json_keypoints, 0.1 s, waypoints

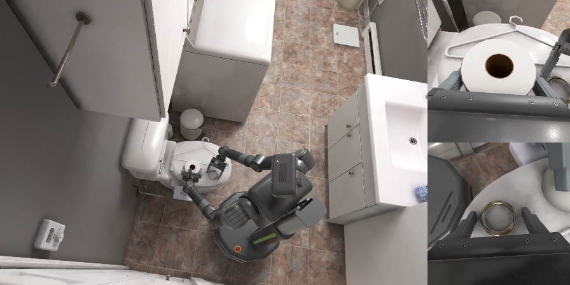R 433 34 449, -26 59 -76, 91 41 0, 85. L 544 139 499, 57 -59 -57, -72 -69 0, 110. Camera 44 569 2459, 27 -31 -91, -61 -78 9
{"right": {"points": [464.6, -36.7, 540.2, 385.1, 12.7, 448.6, 480.9, 55.6, 448.7]}, "left": {"points": [475.6, 209.6, 568.1, 497.0, 93.8, 499.1, 590.6, 184.0, 499.2]}}

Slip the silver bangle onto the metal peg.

{"right": {"points": [462.7, -36.5, 538.0, 401.5, 20.5, 446.0, 460.8, 47.0, 445.9]}, "left": {"points": [475.1, 209.8, 567.7, 501.2, 98.1, 498.9, 586.2, 179.9, 499.5]}}
